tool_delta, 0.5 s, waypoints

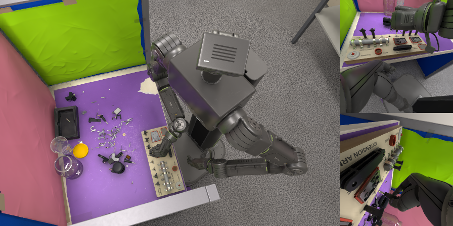R -39 1310 298, -87 48 -9, 8 -5 -100, 2, tips 13 28 104, 13 48 106, 5 37 56, -8 36 49, -18 35 45. L 191 1344 303, 8 73 68, 88 -38 30, 81, tips 13 10 103, 18 -89 104, 3 -90 105, -11 -90 102, -24 -88 86. Base. Camera 1385, 4 93 36, 100 -4 0

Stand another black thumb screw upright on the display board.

R502500500500500500498t500505499i501495499m500500500r500500500l500499501 L500500500 B500500500
